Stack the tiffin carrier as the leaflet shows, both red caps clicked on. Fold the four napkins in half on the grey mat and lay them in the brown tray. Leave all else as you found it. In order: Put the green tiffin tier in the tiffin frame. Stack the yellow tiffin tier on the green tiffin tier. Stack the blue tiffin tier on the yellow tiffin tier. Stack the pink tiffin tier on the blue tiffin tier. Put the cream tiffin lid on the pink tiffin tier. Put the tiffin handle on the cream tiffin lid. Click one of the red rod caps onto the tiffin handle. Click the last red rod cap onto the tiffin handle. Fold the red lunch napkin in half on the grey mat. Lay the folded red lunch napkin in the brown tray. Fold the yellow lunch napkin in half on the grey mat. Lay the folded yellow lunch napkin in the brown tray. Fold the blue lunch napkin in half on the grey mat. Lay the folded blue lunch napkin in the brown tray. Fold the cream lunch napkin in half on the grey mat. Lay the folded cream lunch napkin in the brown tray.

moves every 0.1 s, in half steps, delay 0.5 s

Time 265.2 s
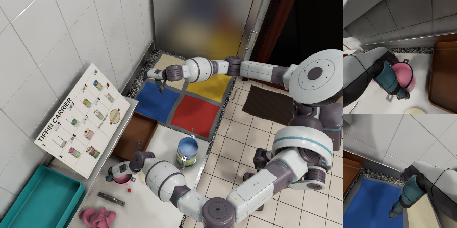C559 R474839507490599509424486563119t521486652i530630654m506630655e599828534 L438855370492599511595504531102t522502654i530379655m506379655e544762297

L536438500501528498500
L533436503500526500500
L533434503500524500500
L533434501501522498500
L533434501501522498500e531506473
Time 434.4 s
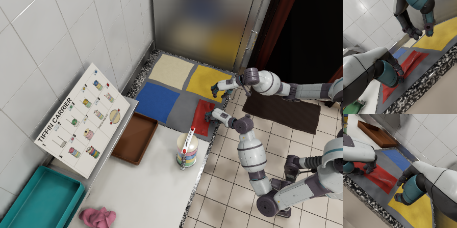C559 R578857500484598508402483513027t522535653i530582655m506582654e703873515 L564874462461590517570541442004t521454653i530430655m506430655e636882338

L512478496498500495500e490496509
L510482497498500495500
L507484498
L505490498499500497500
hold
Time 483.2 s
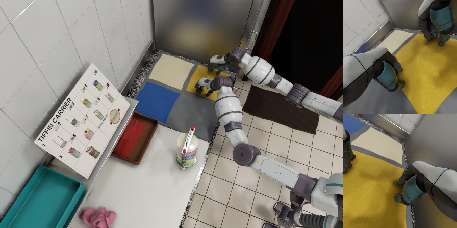C559 R577873562499600500424500565030t521533654i530583655m506583655e693841486 L557876517499600500574501433030t521467653i529417655m506417655e598828385

L497508501
hold
Rt501499500
Rt500501500i500497500m500498500 Lt500499501i500503500m500503500
Rt500505500i500494500m500495500 Lt500496501i500506500m500506500
Lt500495500i500506500
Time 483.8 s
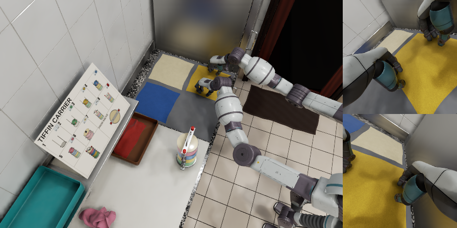C559 R577873562500600501424499565030t521533653i530583655m506583655e693841486 L557876516500600500574500433029t521466653i529417655m506416655e598828385

Rt500505500i500492500m500494500 Lt500494500i500506500m500506500
Rt500504500i500496499m500494500 L497508501t500497499i500506499m500506499
Rt500504500m500494500 Li500506499m500506499
Rt500504500m500494500 Li500506500m500506500
R502510501t500504500m500494500
Rt500505500m500494500 Li500504500m500504500
Rt500505500m500494500 Li500506500m500505500
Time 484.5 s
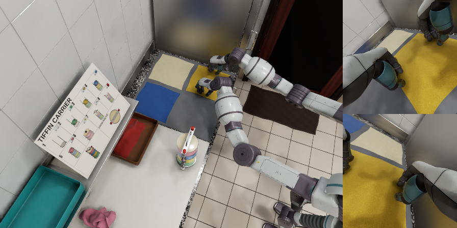C559 R577873562499600501424499565022t521538653i530582656m506578655e693841486 L557876516500600500574500433022t521465654i529423655m506423655e598828386

Rt500506500m500494500 Li500506500m500505500
Rt500506500m500494500 Li500506500m500505500
Rt500507499m500495499 Li500505499m500506500
Rt500509499 L497508501t501492498i500505498m500502499
Rt499510499 Lt501482496i500510496m501504498
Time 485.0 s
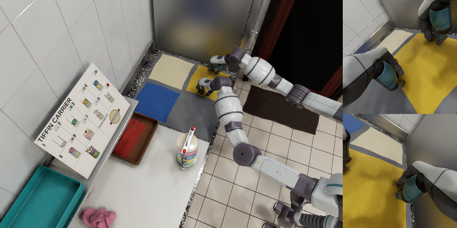C559 R577873562500600500424499565012t522542654i530579655m506569655e693841486 L557876516500600500574500433014t521465654i529431655m506431655e598828385

R497510503 Lt500495500i501499500m500501500
Rt500509497i500497499m500499499 L497508503t500496501
Rt501517494i500491498m500496498 Lt500495501i500495502
R499508502t502524490i500486496m501493497 L497510501t500494500
Rt502524490i500487496m501492497 Lt500491499
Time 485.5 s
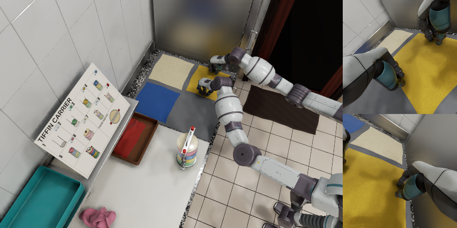C559 R578873562500600500424500565005t522545655i530578655m506561654e693841486 L557876516500600500574500433004t521464653i529441654m506438655e598828385

R497506501m501493497 L496510501t501490497i500502499m500502499
R497508501 Lt502482495i500509497m501505498
L496508501t503474491i499514494m501507496
R499510502 Lt503475491i499514494m501506497
hold
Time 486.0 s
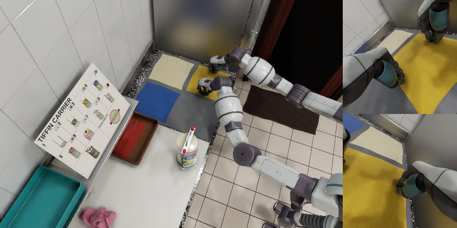C559 R577874562500600500424500565000t523557652i530572653m506560654e693841486 L557876516500600500574500433000t521459654i530441654m506439655e598828386

L497506501
Li495511495
hold
Lm500505497
Li496512494
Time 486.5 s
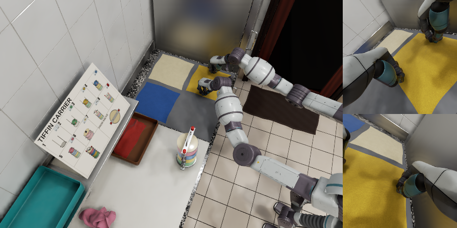C559 R577874562500600500424499565000t523559651i530572653m506558653e693841486 L557876516500600500574500433000t521452653i531441654m506443653e598828385

hold
hold
Li495511495
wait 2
Li497513494
hold
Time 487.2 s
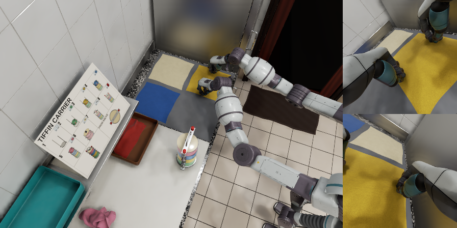C559 R577874562500600500424499565000t523559651i530572653m506558653e693841486 L557876516500600500574501433000t520450652i534443653m506443653e598828385

hold
R500506500 L497504501i495511495
R500498500 L499494502i494510495
R501486498 L502484501
R503476497 L504476499i496512494
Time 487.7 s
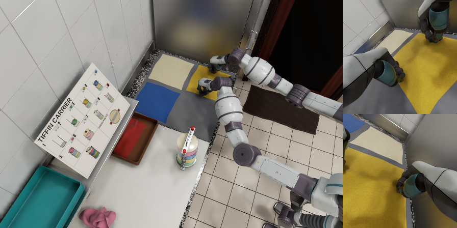C559 R577874562500600500424499565000t523559651i530572653m506558653e693841486 L557876516500600500574501433000t520450652i533443653m506443653e598828385

R505472498499498502500 L505476498i499513494
R505482498 L503484497
R502494501 Lt505488496i502506497m501499499
Rt501516492m500499497
Lt504487495i499506496
Lt505484494i499510495m500503498
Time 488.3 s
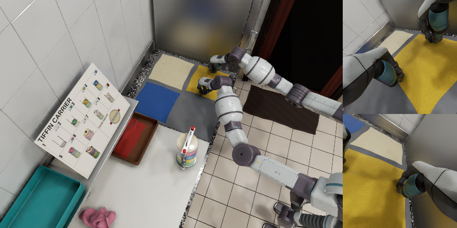C559 R577872562500600500424500565000t523559651i530572653m506558653e693841487 L557874517499600500574501433000t518450652i528440654m506442653e598827385

R497498501t501511495i499493497m500501499 L499500504t504489495i500506497m500499499
R495498507501496498500t499490500i500506500m500510501 L497502508498496499500t502507500i501488502m499485502e502482513
R493500508501494498500t498468503i500520502m499531503 L495502509498494499500t501528502i501472502m498470504e502480513
R495502507t498462503i500521502m498538505 Lt502532503i502467502m499465504e499488508
Rt499467502i500519501m500527501 L499502502t500528501i500476500m500478500
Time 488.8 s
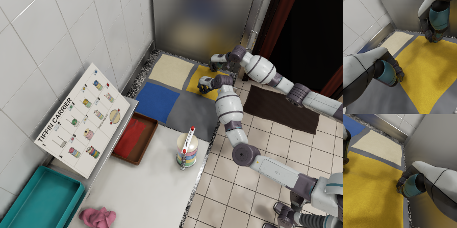C559 R578869561499600500423499564000t523559651i530572653m506559652e694840487 L557872516499600500574501433000t519448652i530439654m506439653e597827385

Lt500513500i500487499
Rt500494500i500504500 Li499496499
Lt501501500
Ri500499500
Rm500499500
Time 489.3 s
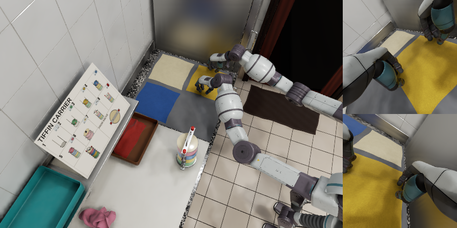C559 R577869563500600500421500562031t521535653i530588655m505586655e692838488 L557872517500600499576500435034t520468653i531415656m504413657e598824387

Li499501500
hold
hold
Rt500497500i500504500m500504500 Lt500503501i500496500m501497500
Rt500494500i500507500m500507500 Lt500506501i500493500m501493500
Rt500490500i500510500m500510500 Lt500509500i500490500m501490499
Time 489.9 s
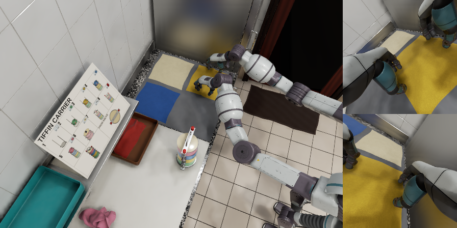C559 R577869563500600500422500562057t521519653i530596655m506596654e692839488 L557872517500600499576500435057t521481653i530403655m505403655e597824387

Rt500489500i499511500m500511500 Lt501511500i500489500m500489500
Lm500492500
Rt501495500m500505500
hold
hold
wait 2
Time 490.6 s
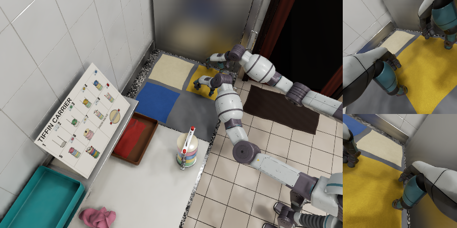C559 R577869563500600500422500562075t521510653i530606655m506606654e692839488 L557872517500600499576500435075t521490653i530394655m506394655e597824387

R500514500 L501514503501498498500e498494499
R501528498501498503500 L501526503e494488500
R501526498 L499524502501498498500e494490498
R500512500500500500500
L500500500
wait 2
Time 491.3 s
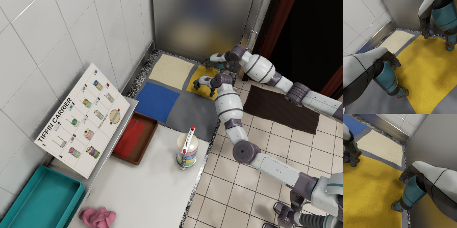C559 R577871563500600500421500562085t522505653i529610655m506611654e692839487 L557874518500600500577500436085t522495654i530390655m506389655e597824387

R500502500 L500502500
R500504500 L500506500
R500506500 L500508500
R500508500 L501508498
R500510500 L500508500m500499500
R500512500
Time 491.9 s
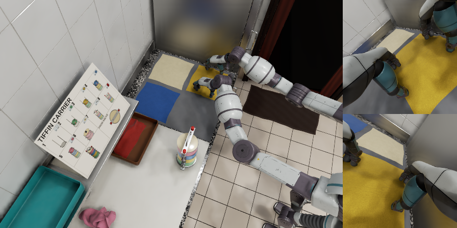C559 R577873562500600500421499562085t522505653i529610655m506611654e693840487 L557876518501600500577499436085t522495654i530390655m506389655e597823387

L498510499
hold
hold
Rt500499500
R499510502
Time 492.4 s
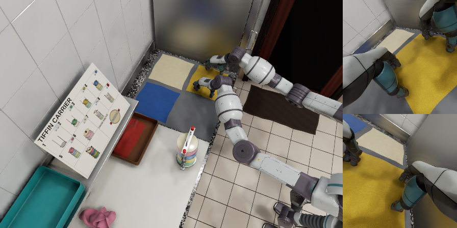C559 R577874562499600501421499562085t522506653i529610655m506611654e693840487 L557876518500600501577500436085t522495654i530390655m506389654e597823387

Rm501500501
hold
R500510500 Lm499501501
Rt499500500 Lt499500500
Rm500500501 L500508500498500499500
L498510499
L498510499
Rt499500499 Lt500498500i500501500m500501500
Lt500494500i500504500m500502500
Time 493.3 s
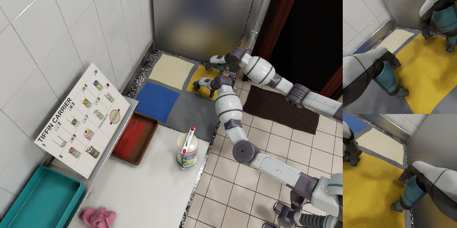C559 R577874563499600501421499562085t522505653i529610655m506611654e693840487 L557876518500600501577500436085t522495654i530390655m506389654e597823386

Lt501490500i500506500m500504500
Li500506500
Rt500500501 Lt500494500i500503500m500505500
Lm500506500
Rt500506501i500498500m500497500 Lt500493500i500504500m500508500
Rt500509500i500495500m500494500 Lt500484499i500509499m500510499
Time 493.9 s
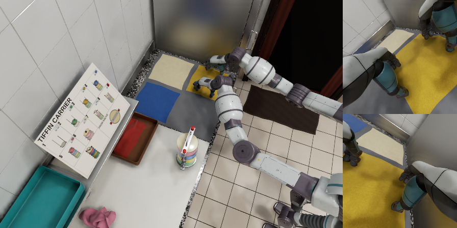C559 R577874562499600501421498562085t521505653i529610655m506611655e693841487 L557876518500600501577501436084t521494654i530391655m505389654e597823386

Rt500511500i500491500m500490500 Lt501477498i500514499m500513499
Rt501511500i500489500m500488500 Lt501476497i500514499m500512499
Rt501511500i500489500m500488500 Lt501478496i500513498m500511499
Rt501510500i500489500m500488500 Lt501483496i500513498m500511499
Rt500510500i501494500m500487500 Lt501488498i500513498m500511499
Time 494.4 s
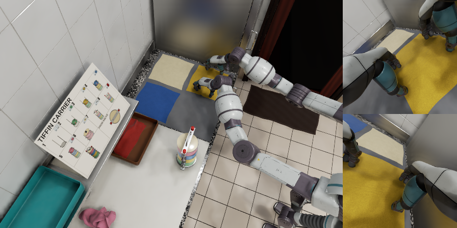C559 R577874562499600501421499562084t521506653i529610655m506610655e693840487 L557876518500600500577500436074t522488653i530397655m506391654e597823387

Rt500510500i501494500m500488500 L500508500t500492498i500510498m500510499
Rt500510500i500495500m500494500 Lt500496500i500505500m500508500
Rt500502499i500497499m500498499 L499508502t499501501
R499510502t501512498i500491498m500494498 Lt499506503i500498502m500503501
Rt502521496i500486497m500491497 L500510500t499507503m500503501
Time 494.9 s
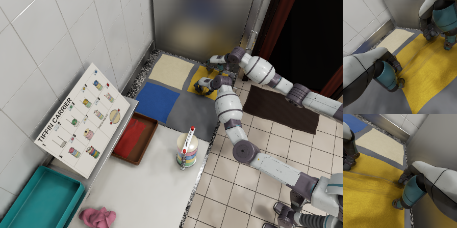C559 R577874563499600501421499562062t521515653i529595655m506600655e693840487 L557877518500600500577500436028t523460650i530415653m506408653e597823387

R499510502t502525496i500484497m500490498 Lt499506502
Rt502521496i500488498m500492499 Lt499505502
Rt501510498m500494500 Lt499505502i500498501
R500508500t499500501i500499501 Lt499505502
Rt499494503m500497501 Li500498501
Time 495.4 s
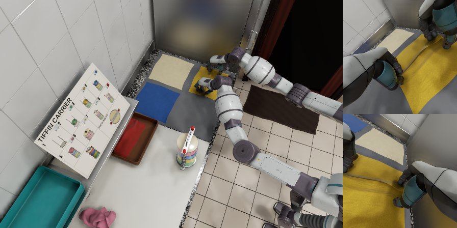C559 R577874562500600500421500562049t521520653i530588654m506590654e692840487 L557877518500600500577500436014t523455650i530425652m505417653e597823387

R500510500t499493503i500502502 L501510498m500502501
Rt499494502m500497501
hold
Ri500501501m500497500 L500512500m500502500
Rt499495501 Li500501500
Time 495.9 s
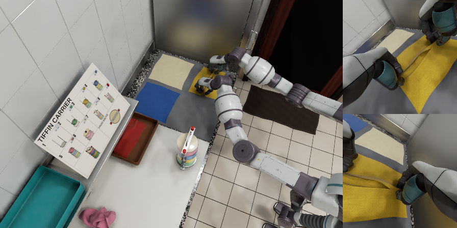C559 R577874562499600501421499562011t523544649i530572652m506579653e693840487 L557876518500600500577500436017t522458652i530423654m505419654e597823387

Rm500498500
hold
hold
Rt500500501i500498500m500498500 Lt500499500i500503500m500503500
R502512501t500508498i500494498m500495499 L501510498t501492498i500508498m501506499
Rt501516495i500488496m500493497 Lt502483495i500513496m501509497
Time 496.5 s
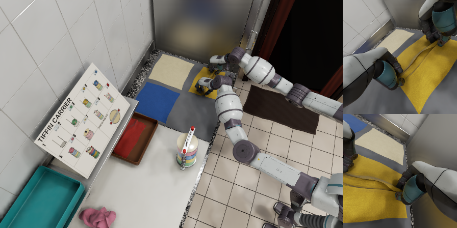C559 R577874563499600501421499562014t522540652i530573654m506576654e693840487 L557876518500600500577500436019t522460652i530422654m505420655e597823387

R502510501t502519494i499486495m501492497 Lt502481494i500513496m501510497
Li500509497
Rt501513496 Lt501489496m500505499
R499508502t501514496i500491497m500497500 Lt501488495i500509497m500504499
Rm500497500 L499508502i499510497
Rt502515496i500490497m500496500 Lt501487496m500504499
R499510502t502515495i500489496m500495499 Lm500504499
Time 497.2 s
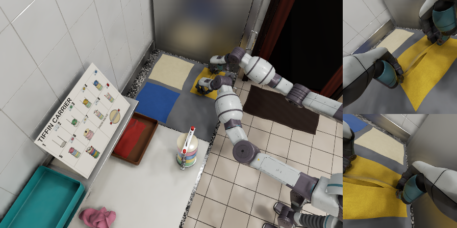C559 R577874562500600500421499562001t522546650i530566652m506569651e693840487 L557877518500600500577500436001t523450650i530430652m506428652e597823387

Rt502516494i500488496 L500510500t501486495i500511497m500504499
Rt502517494i499487496m500494498 Lt501485494i500512496m500505498
hold
Lm500505498
Rt502519494i500487495m500495498 Lt501484494
L500510500
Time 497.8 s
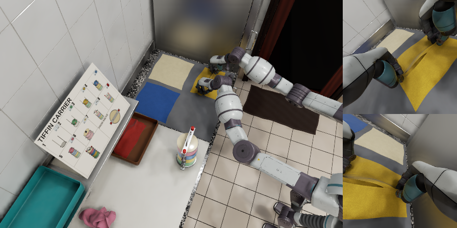C559 R577874562499600500421499562000t522546651i530566653m506567653e693840487 L557876518500600500577500436000t523450651i529430653m506430653e597823387

R502500501m500494498 L502500501
R504488499t502520493i499486495 L503486499i500513495
R505476498 L505474498
R508466496i499485494m501495498 L508466496
R506474496t502521492m501495498 L506476496
R503490499
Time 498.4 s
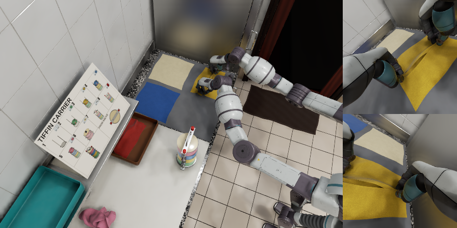C559 R577874562499600501421499562000t522546652i530565654m506565653e693840487 L557876518500600500577500436000t523450651i529430653m506431653e597823387

L497502501498502499500
Ri500485494m500495498
hold
Rt502522492
hold
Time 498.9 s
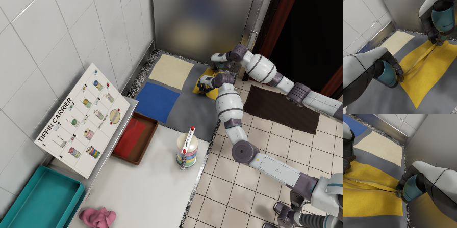C559 R579868562499600501421499562000t521545652i529564654m506563653e694840488 L558871517500600500577500436000t523450651i529430653m506432652e595822386

hold
Ri500485494
hold
Rm500495498
Rt502523492
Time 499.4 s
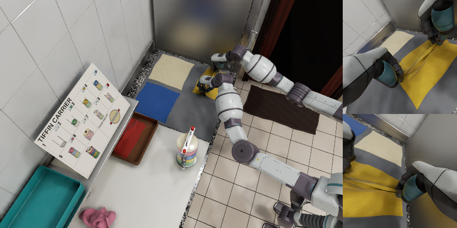C559 R578868562500600500421499562000t521545652i529564654m506562653e694840488 L558871517500600499576499435000t523450651i529430653m506432652e596822386

R501496498 L503496499
R501488498t502523492i499484493 L503490499
R503478499500498500500m501496498 L503480497
R503470499m501496498 L504470495
R504464495498498499500 L507462492502500501500
R503458492 L509458493
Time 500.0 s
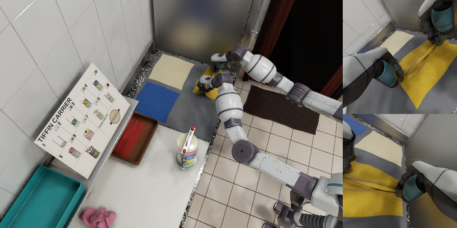C559 R578868562500600500421499562000t522545653i530564655m506561652e694840488 L558871517500600499576499435000t523450651i529430653m506432652e596822386

R507456492 L510460489499502502500
R513458488500498500500 L515460486e483488488
R523466483 L524468481e483496481
R530476477 L530476475e483504477
R533482474 L535482472e487510476
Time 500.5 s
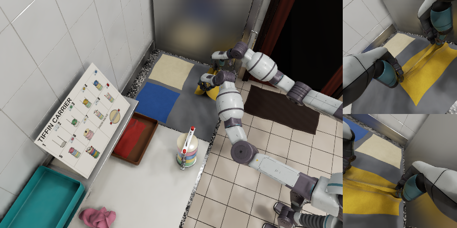C559 R579861561500600500420500561000t522546653i530564655m506560652e694838489 L559864516500600500576500435000t523450651i529430653m506432652e594821385

R534486472 L534486472e487510476
R520496480 L522496480
R503512492 L503512491
R484526503 L482526502
R473532511 L471532511
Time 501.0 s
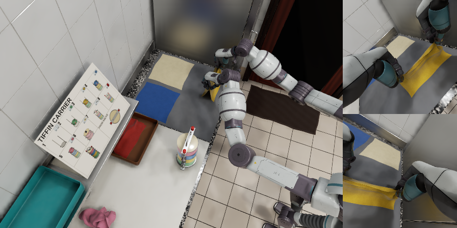C559 R584853557499600500420499560000t522546653i530564655m506560652e698839490 L565855512499600500576501435000t523450651i529430653m506432652e590820381

R467534514 L467532514
R467530514 L467530514
R468532512 L467530514
R470532513 L469532515
R467532514 L469532515
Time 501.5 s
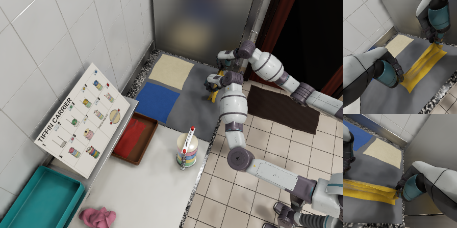C559 R586855554500600500420500560000t522546653i530564655m506560652e701842490 L566857509499600500576501435000t523450651i529430653m506432652e589822377

R467530514 L465530515
R465528515 L465528515
R465528515 L465526515
R467524514 L467524514502500501500
R472522513 L470520513
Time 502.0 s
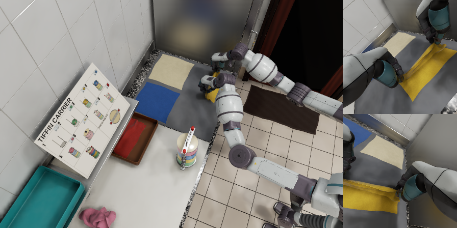C559 R577863557500600499420500560000t522546653i530564655m506560652e694840488 L558865512500600499576500435000t523450651i529430653m506432652e591822380

R475516510 L477518511
R483512507 L482512508
R492508504 L490508505
hold
R500502500
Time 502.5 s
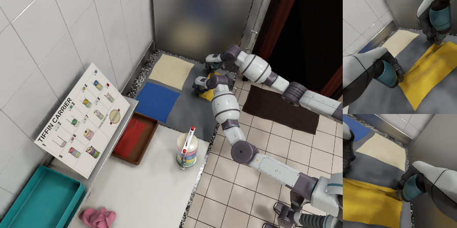C559 R569870561500600499420500560000t522546653i530564655m506560652e685835486 L550872516500600500576500435000t523450651i529430653m506432652e594821385

hold
hold
hold
Rt502521492i499484493m500497498 Lt501485495i500512496m500503499
Rt501510496i500495497m500505500 Lt500495498i500504498m500497500
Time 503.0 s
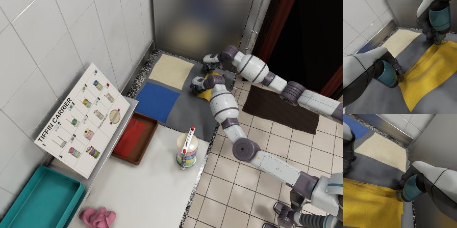C559 R566872562500600500420500560000t522546653i530564655m506560652e681832485 L547874517500600500576500435000t523450651i529430653m506432652e596820388

Rt500494500i500512500m499518502 Lt499511501i500491500m500488501
Rt500484501i501520500m500517501 Lt499519502i500485501m500483502
Rt500481501i500521500m500521501 Lt499521503i500483502m500486502
Rt500487501i500513500m500512501 Lt499513501i500490501
Rt500496500 Li500497500m500498500
Lt500501500
hold
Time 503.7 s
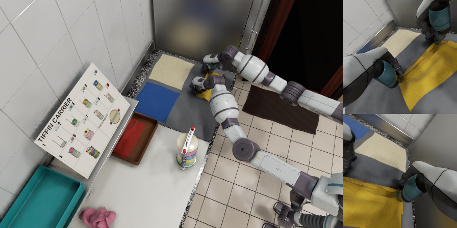C559 R566872562500600500420500560003t522546652i530569654m506570653e681832485 L547874517500600500576501435007t522453651i529427653m506425653e596820388

hold
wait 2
L498500499
R495502502 L496500501
R492502504 L492502504e500488506
R487502506 L489502507e500480511
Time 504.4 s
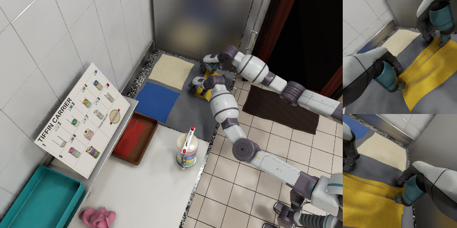C559 R566872562500600500420500560035t521530653i530586654m506586655e681832485 L547875517500600500576501435035t521470653i529414654m506414654e596820388

R485502507 L485502507e500476513
R482500508 L480500508e503476516
R480498510503502499500 L478500507e504476518
R478498509 L478498509501500498500e509472522
R478498507 L480496510e511472523
R485490507 L485490507e505476517
R490484505 L490486505e499480508
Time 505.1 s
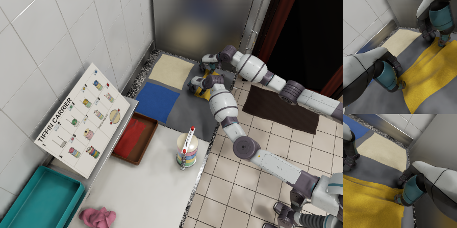C559 R563872563500600499420500560035t521530653i530586654m506586655e678829484 L544875518499600500576500435035t521470653i529414654m506414654e596817390

R495482502 L495480502e495482502
R497482501 L498482499e492484499
R500486500 L500486500e491486497
R500490500 L500492500e492488497
hold
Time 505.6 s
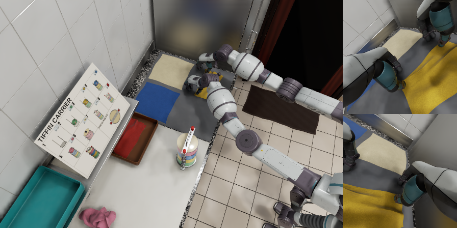C559 R558872565501600500420500560035t521530653i530586654m506586655e671822483 L539874520501600500576499435035t521470653i529414654m506414654e598810395

hold
hold
hold
hold
R503500497t500502500i500498500m500497500 L503500497t500497500i500502500m500502500
